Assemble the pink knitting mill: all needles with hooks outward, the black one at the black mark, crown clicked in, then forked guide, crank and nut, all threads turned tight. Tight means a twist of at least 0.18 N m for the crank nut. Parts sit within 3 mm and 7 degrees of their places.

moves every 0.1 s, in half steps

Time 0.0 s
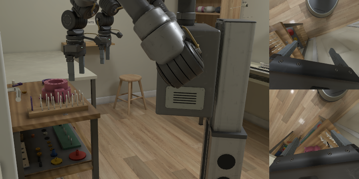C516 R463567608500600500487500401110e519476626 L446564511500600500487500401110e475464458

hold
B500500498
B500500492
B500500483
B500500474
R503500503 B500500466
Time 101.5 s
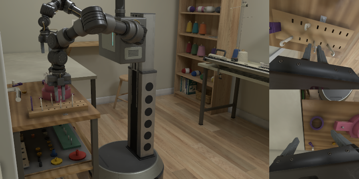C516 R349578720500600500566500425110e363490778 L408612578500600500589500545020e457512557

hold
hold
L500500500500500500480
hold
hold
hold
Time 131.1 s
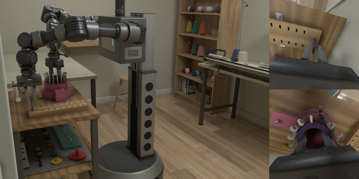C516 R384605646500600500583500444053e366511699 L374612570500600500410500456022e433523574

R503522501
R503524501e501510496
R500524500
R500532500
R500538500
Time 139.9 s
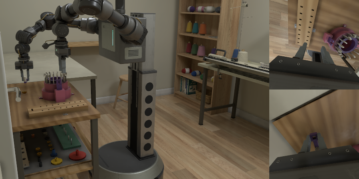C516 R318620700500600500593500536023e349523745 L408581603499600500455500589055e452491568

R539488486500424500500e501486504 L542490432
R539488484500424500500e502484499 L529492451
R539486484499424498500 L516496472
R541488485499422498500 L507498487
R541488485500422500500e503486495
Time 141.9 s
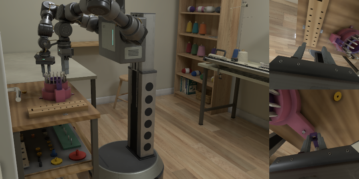C516 R360608682500600500400500498023e354505734 L413580593500600500455500589055e462491562

R539490484500428500500
R536492487500438500500e513480475
R530498489500452500500
R522504491500472500500
R515506493499488498500
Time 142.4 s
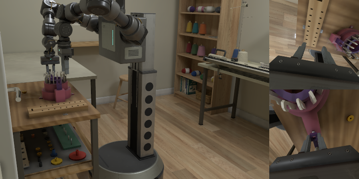C516 R367607679500600500410500457023e356502728 L413580593500600500455500589055e462491562

R508504498
R503502501500498500500
hold
hold
hold
R499508498500502500500
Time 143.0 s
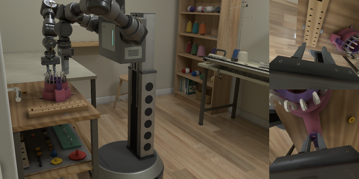C516 R368608679500600500411500455023e356502727 L413580593500600500455500589055e462491562

R499516498
R500524500
R498526501
R498526501
R500524500
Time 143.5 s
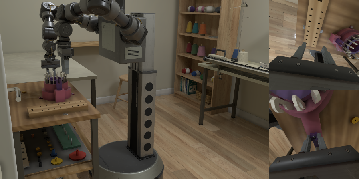C516 R368613678500600500410500456023e355507726 L413580593500600500455500589055e462491562

R500520500
R502516499
R502510499
hold
hold
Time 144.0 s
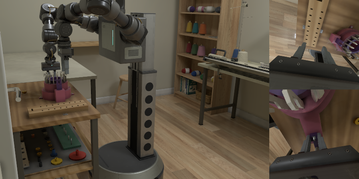C516 R368617678500600500410500456023e355509725 L413580593500600500455500589055e462491562

R500500500
hold
hold
hold
R500500500500500500512
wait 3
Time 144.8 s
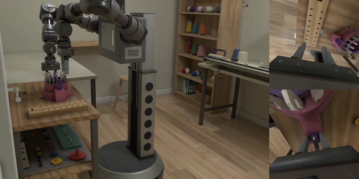C516 R368617678500600500410500456035e355509725 L413580593500600500455500589055e462491562

R500492500
R500476500
R499450498
R495416497
R477398488500500500505
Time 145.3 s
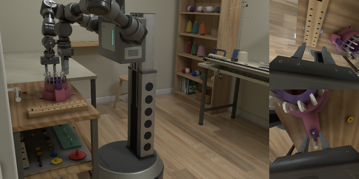C516 R367604678500600500410500456035e356502728 L413580593500600500455500589055e462491562

R447410471
R417442455e519470479
R395474445
R385496440
R387514441e502552434
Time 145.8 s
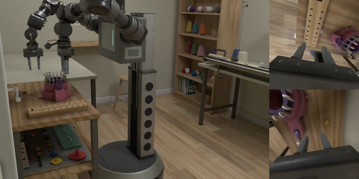C516 R346593667501600500410501456040e360496722 L413580593500600500455500589055e462491562

R400534448e499576431
R427576462e495596439
R455602478e494598456
R476606491e494592473
R491586497e494574487
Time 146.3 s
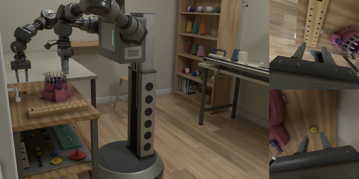C516 R329611658501600500410501456040e360518708 L413580593500600500455500589055e462491562

R500560500e498548492
R501536502
hold
R500504500
hold
hold
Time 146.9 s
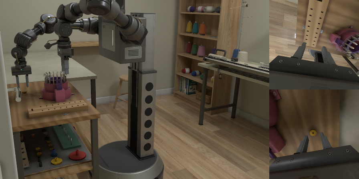C516 R329620658500600500410500456040e359525707 L413580593500600500455500589055e462491562

R503512501
R504526501
R504534501
R503534501
R503530501
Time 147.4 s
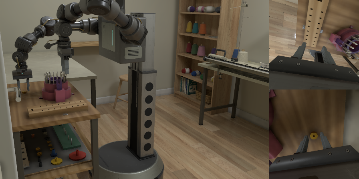C516 R330626658500600500410500456040e359529707 L413580593500600500455500589055e462491562

R502522499500500500479
R500510500
hold
hold
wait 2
R503498501500498500492
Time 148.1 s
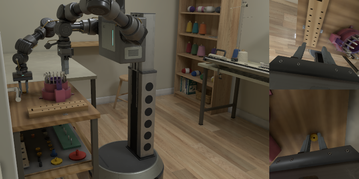C516 R330629658500600500410500456024e359532706 L413580593500600500455500589055e462491562

R505484503
R513468507500494500500
R540454521500476500500
R570446537500456500500
R590442547500444500500
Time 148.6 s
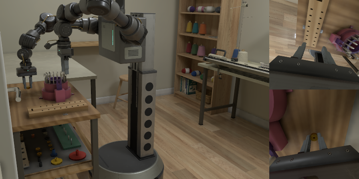C516 R337621662500600500419500441024e356522714 L413580593500600500455500589055e462491562

R598444553500440500500
R598450553501440497500
R595454550501442497500
R583462543501450497500
R568472535502462499500
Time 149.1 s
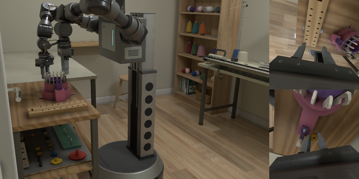C516 R362608675499600500458499409024e355506727 L413580593500600500455500589055e462491562

R546488526502476499500
R525502513499490498500
R510506505
hold
hold
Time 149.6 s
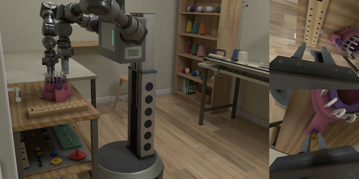C516 R368607678500600500468500405024e355505729 L413580593500600500455500589055e462491562

hold
R500508500
R500516500
R500518500
R500516500
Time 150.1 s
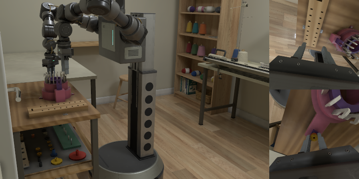C516 R368610678500600500468500405024e355507728 L413580593500600500455500589055e462491562

R500514500
R502514499
hold
R502504499500508500500
R502504499500548500500e499504498
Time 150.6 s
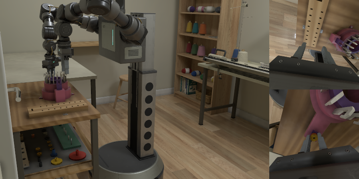C516 R368612678500600500462500407024e354509728 L413580593500600500455500589055e462491562

R502504499500592500500
R502504499500614500500
R502504499499620498500
R502504499499620498500e494516508
R500504500500622500500
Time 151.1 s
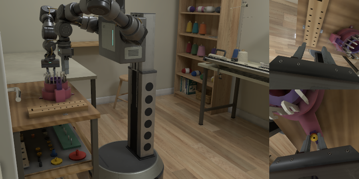C516 R368612678500600500401500483024e353512729 L413580593500600500455500589055e462491562

R500504500500622500500
R500504500500620500500
R500504500500622500500
R500504500500622500500e495514506
R500504500500622500500
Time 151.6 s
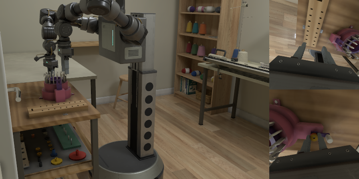C516 R368612678500600500439500579024e352516730 L413580593500600500455500589055e463491562

R500504500500622500500
R500504500500620500500
R500504500500622500500e499504498
R501504502500622500500e503492495
R501504502500622500500
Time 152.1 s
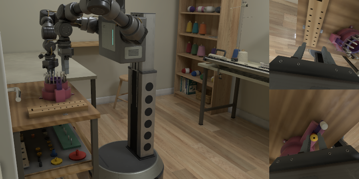C516 R368612678500600500540500592024e351518731 L413580593500600500455500589055e462491562

R501504502500622500500e499510503
R501504502500622500500e501500497
R501504502500622500500e503492495
R501504502500620500500
R501504502500622500500
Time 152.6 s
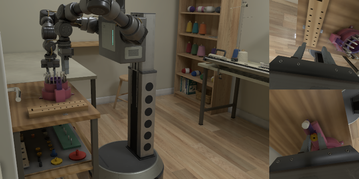C516 R368612678500600500600500508024e351518731 L413580593500600500455500589055e462491562

R503504501500624500500e498510501
R503504501500622500500e503490495
R503504501500614500500
R503504501500572500500
R503504501500530500500
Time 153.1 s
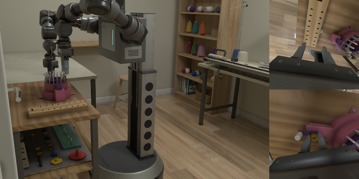C516 R368612678500600500572500431024e351518731 L413580593500600500455500589055e462491562

hold
hold
R500500500
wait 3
R500500500500500500510
hold
hold
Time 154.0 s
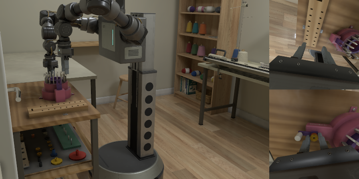C516 R368612678500600500570500429034e351519731 L413580593500600500455500589055e462491562

hold
R500500500500496500500
R503500501500462500500
R503502501500416500500
R501502502500388500500e505486494
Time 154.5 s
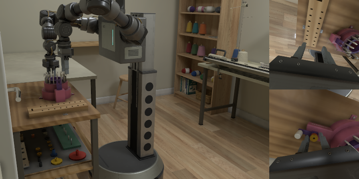C516 R368612678500600500582500443034e351518731 L413580593500600500455500589055e462491562

R500502500502384499500
R502500499500384500500
R500500500500384500500e505482494
R498500501500384500500
R500500500500382500500
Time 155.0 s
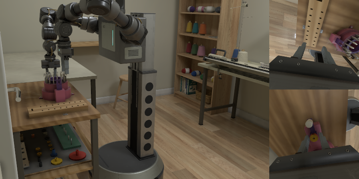C516 R368613678500600500586500551034e353514729 L413580593500600500455500589055e462491562

R500498500500380500500
R501498502500384500500e506480494
R500500500500384500500
R500500500500382500500
R500500500500384500500e506484492
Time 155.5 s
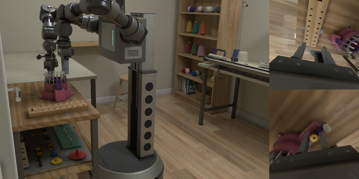C516 R368613678500600500507500600034e354510728 L413580593500600500455500589055e462491562

R501500502500382500500
R500498500500380500500
R500500500500382500500e508482491
R500500500500382500500
R500498500500382500500
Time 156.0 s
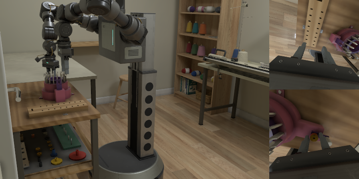C516 R368613678500600500412500547034e356506726 L413580593500600500455500589055e462491562

R500498500500382500500e497504505
R500500500499382498500
R500502500499382498500
R498500501500382500500e500500500
R502498499500382500500
